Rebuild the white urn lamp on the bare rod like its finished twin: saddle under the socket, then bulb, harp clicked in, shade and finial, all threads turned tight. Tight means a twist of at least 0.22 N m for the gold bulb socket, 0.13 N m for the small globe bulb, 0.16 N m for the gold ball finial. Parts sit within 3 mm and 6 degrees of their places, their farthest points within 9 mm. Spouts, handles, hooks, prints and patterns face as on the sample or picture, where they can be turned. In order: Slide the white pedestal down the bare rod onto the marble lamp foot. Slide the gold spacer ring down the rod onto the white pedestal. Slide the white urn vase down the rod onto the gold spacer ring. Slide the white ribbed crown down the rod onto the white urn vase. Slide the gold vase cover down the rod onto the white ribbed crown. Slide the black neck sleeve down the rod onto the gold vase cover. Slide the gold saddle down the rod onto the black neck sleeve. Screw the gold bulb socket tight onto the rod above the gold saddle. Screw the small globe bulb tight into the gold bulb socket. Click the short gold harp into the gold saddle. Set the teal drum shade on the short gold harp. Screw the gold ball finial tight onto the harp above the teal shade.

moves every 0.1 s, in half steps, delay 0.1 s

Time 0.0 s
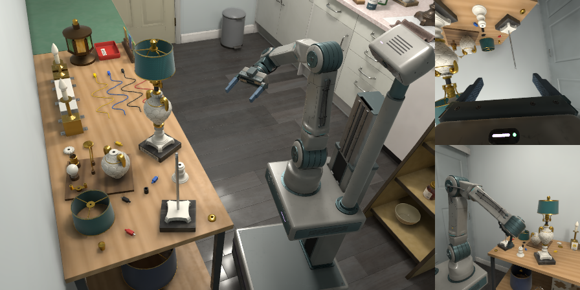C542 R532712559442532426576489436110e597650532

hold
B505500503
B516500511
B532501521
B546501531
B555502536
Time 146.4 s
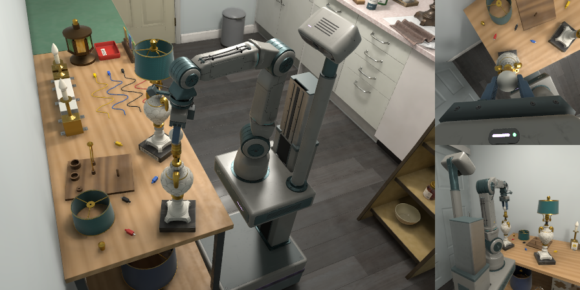C542 R478696476488599501509500600042e556649526

R498506499500584500500
R500506500500586500500
R500506500498586499500
R500506500498586499500
R500506500500584500500
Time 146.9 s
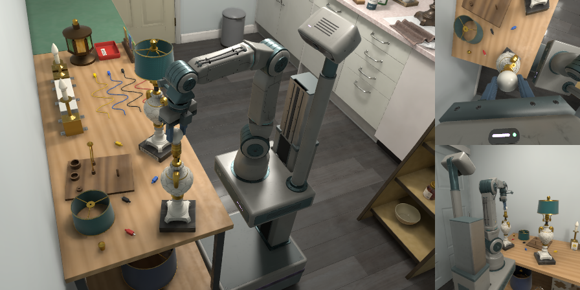C542 R478696476493599509580500560042e549649525

R500506500500584500500
R500506500500586500500
R500506500500586500500
R500506500500586500500
R500506500500582500500
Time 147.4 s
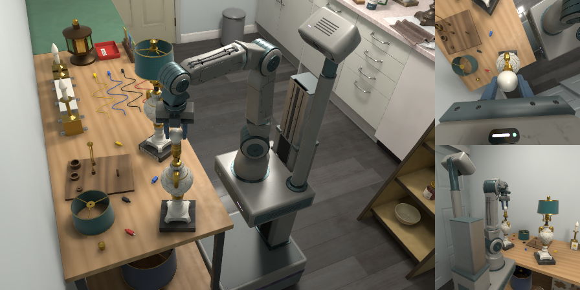C542 R478696476500599512600500496042e544649525

R500506500500574500500
R500506500500560500500
R500504500500536500500
hold
hold
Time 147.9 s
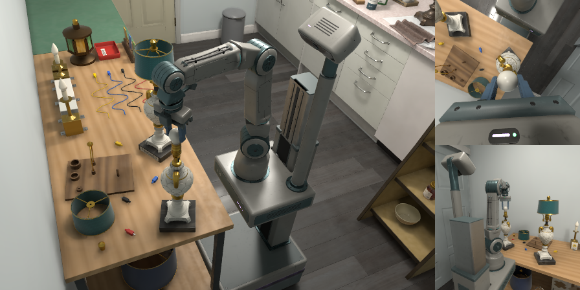C542 R478696476507599511582500443042e541650525

hold
R500504500500500500511
hold
R500502500
hold
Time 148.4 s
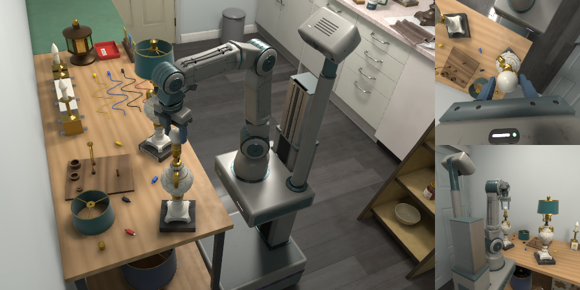C542 R478697476507599511581500442053e541650525

R500500500499476502500
R500500500496432502500
R500500500494398501500
R500500500494386501500
R498500499493386500500
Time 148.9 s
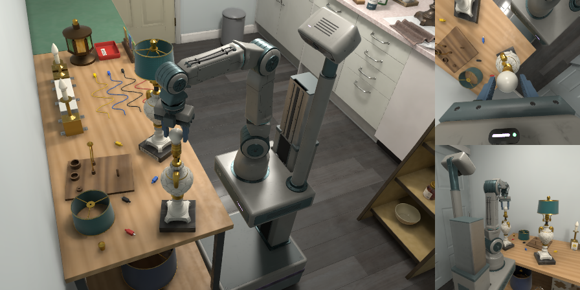C542 R478697476501600509600500490053e546649525

R500498500494386498500e528498496
R500498500495386496500
R500500500495386496500
R501500498495386494500
R500500500498386493500
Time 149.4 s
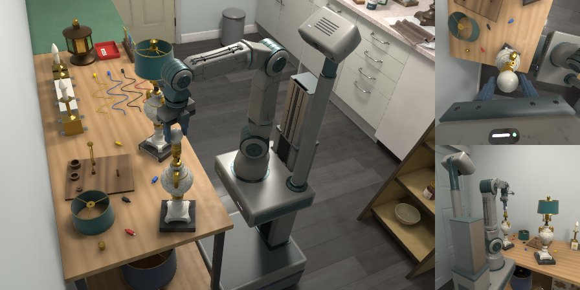C542 R478697475497600503568500574053e551649525

R500500500499386494500
R500500500500386497500
R500500500500386500500
R499500502500386500500
R500500500500386500500
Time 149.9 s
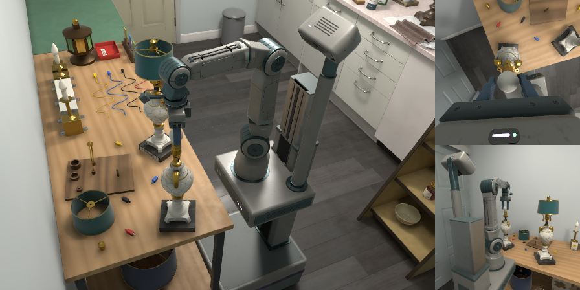C542 R478696475500600500472500596053e549649526

R500500500500386500500
R500500500500386500500
R499500502502386501500
R499500502502386501500
R502500501500386500500
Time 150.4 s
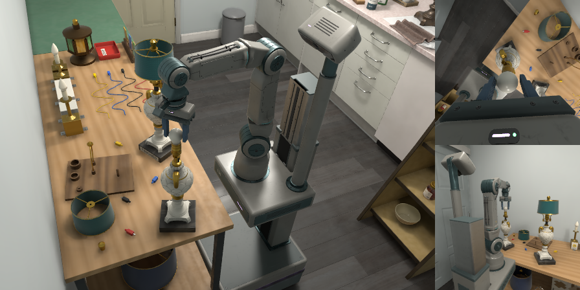C542 R478696475501600500401500515053e549649526

R500500500500398500500
R500500500500418500500
R500500500500444500500
R500500500500466500500
R500500500500484500487
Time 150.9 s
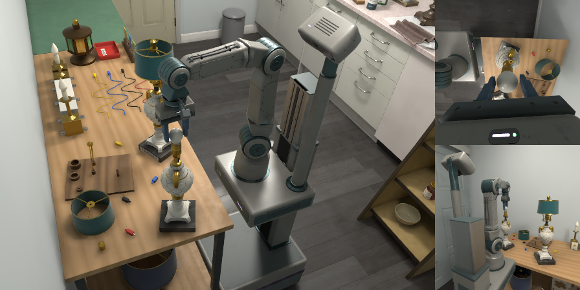C542 R478696475501600500415501447053e548649527

hold
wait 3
R500500500500500500497
hold
hold
R500500500500546500500
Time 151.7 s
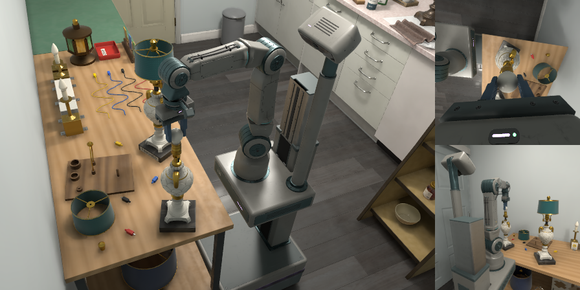C542 R478696475501600500420501441042e549649527

R500500500500594500500
R500502500500614500500
R500502500500614500500
R500502500500616500500
R500502500500616500500
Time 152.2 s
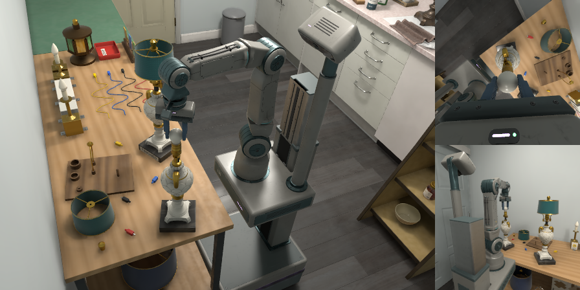C542 R478697475501600500402501520042e549649527

R500502500500616500500
R500502500500616500500
R500504500500616500500e506502492
R500504500500616500500
R500504500500616500500
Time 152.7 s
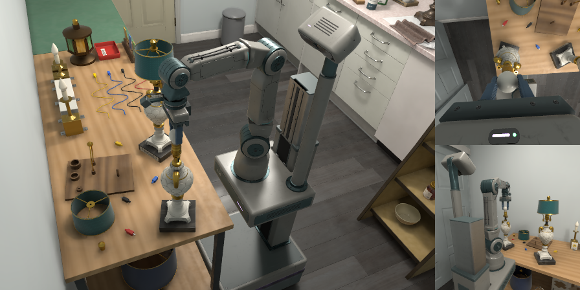C542 R478697476500600500479500598042e550649525

R501504498500614500500
R501504498500616500500
R501504498500616500500
R501506498500616500500
R501506498500612500500
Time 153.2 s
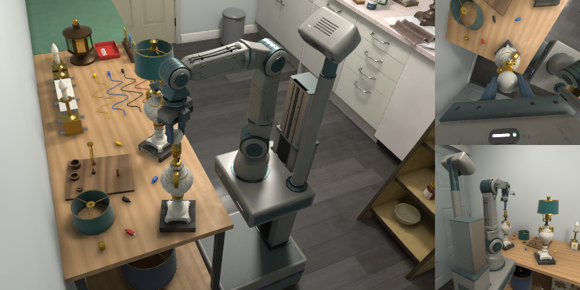C542 R478697476500600500567499575042e550649525

R501506498498596499500
R501506498500578500500
R501506498500560500500
R501506498500546500500
R501506498500534500500
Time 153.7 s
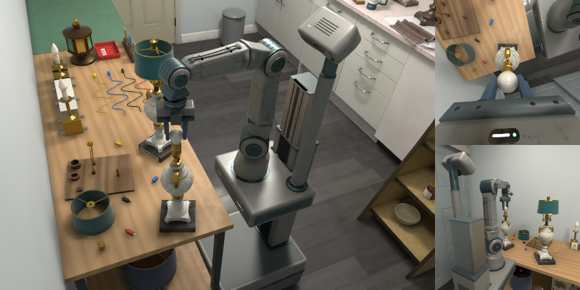C542 R478697476500600500600500507042e550649525

R501506498500526500500
R501506498500516500500
hold
hold
R501506498500500500514
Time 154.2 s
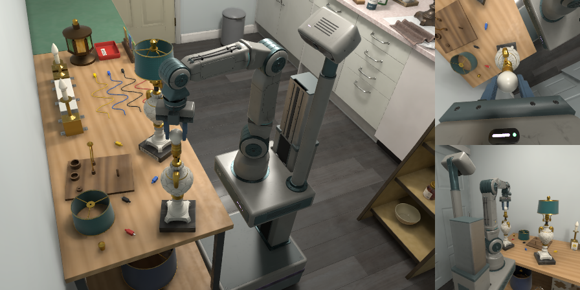C542 R478697476500600500600500495042e550649525

hold
hold
hold
hold
hold
R500480500
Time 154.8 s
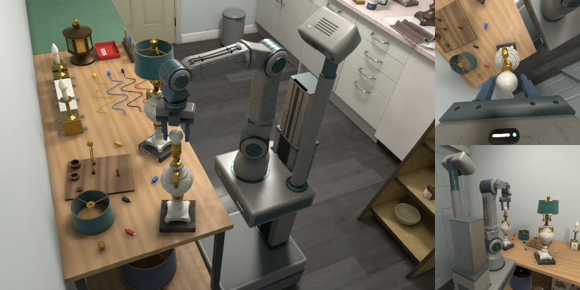C542 R479698475500600500600500495056e550649525

R500460500
R500444500499496502500
R502438504500492503500
R509446524501484508500
R518464546501474516500
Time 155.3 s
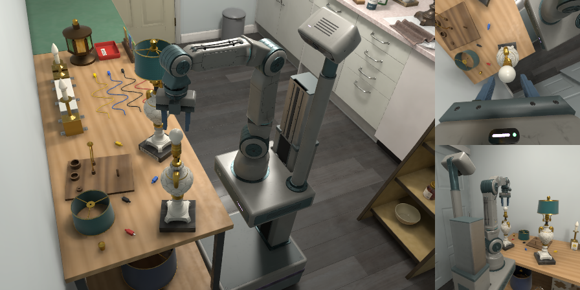C542 R479685477497600500600503501056e551649525

R527490573499460524500e623512484
R528514595500446530540e642522498
R516534603502438534540e625526531
R498546604503432532531e595524550
R467554596504430528500
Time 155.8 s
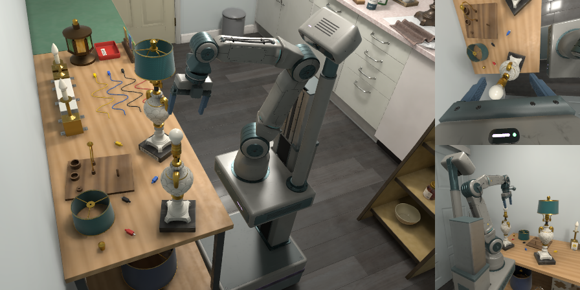C542 R484688497475597494588525541105e577653526

R438558581505430524500
R410558562507430518500
R392556548510432513500e413476511
R385554535514436505500
R382552528517442498500
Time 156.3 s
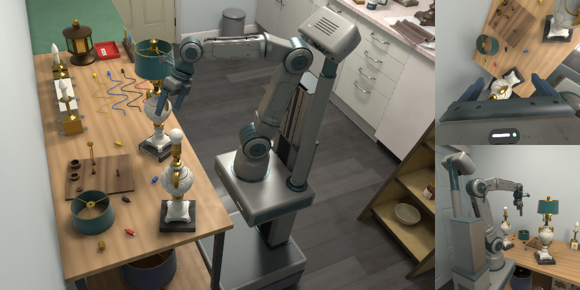C542 R464702515468592479541534584105e574652535

R381552524519448492500
R381554524521454489500
R382554523520460487500
R383556524520464487500
R385558522519470489500
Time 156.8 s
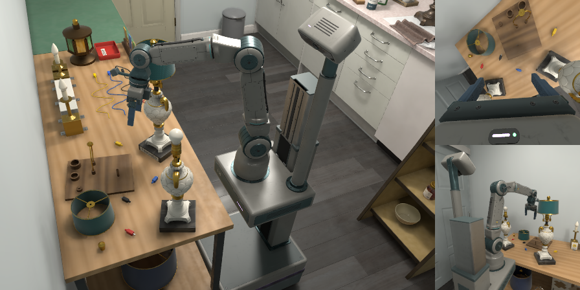C542 R430718523487598485500515599105e526652529

R385558522517474488500
R386560524514478491500
R386566524512482491500
R391570524509486494500
R393574524508488496500
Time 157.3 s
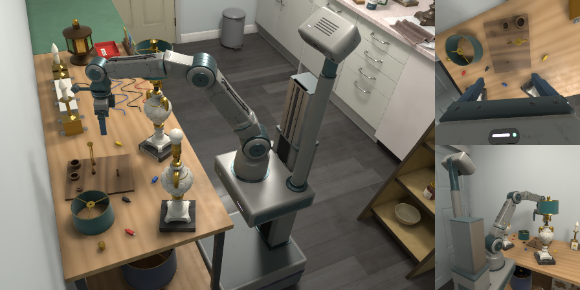C542 R404732529498600495483504598105e496666527

R406578524507490498500
R423578519504494498500
R450566512503498500500
R477550507
R493524502
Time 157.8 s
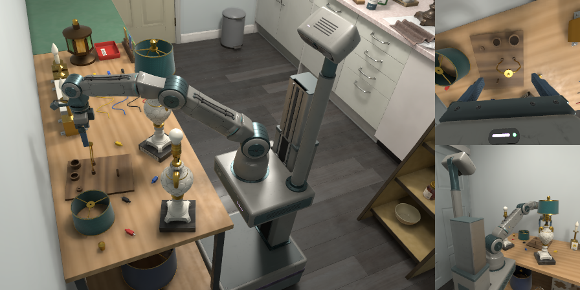C542 R384752534501600500477501597105e472690529

hold
R500500500500498500500
hold
R500500500500500500500
R500502500
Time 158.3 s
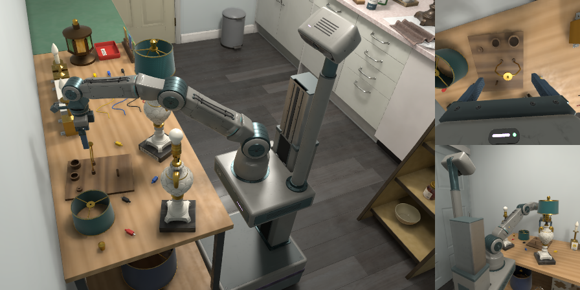C542 R384754534501600500476500597105e471691529

R503514500499500502500
R507530500499500504500
R507550500500500507500
R504564501498500509500
R502572501498500506500
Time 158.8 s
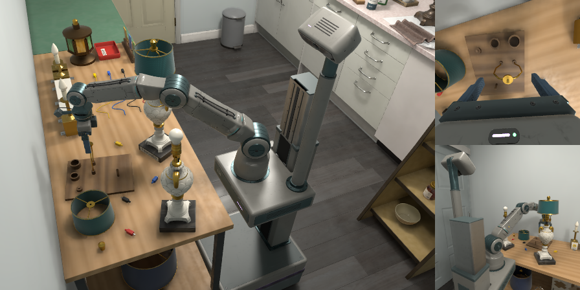C542 R385763534497600499476500597105e473688529

R502570501
R500560500
R498546499
R500532500
R500520500
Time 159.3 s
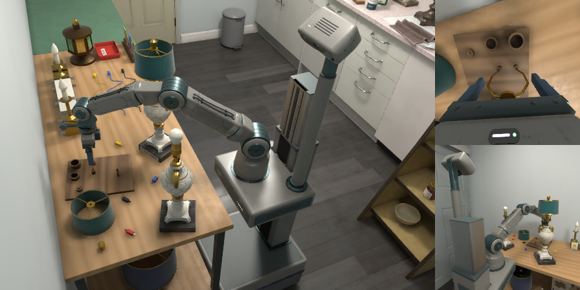C542 R385778534496600499476500597105e471691529

R500508500
R500502500
R500500500500500500474
hold
hold
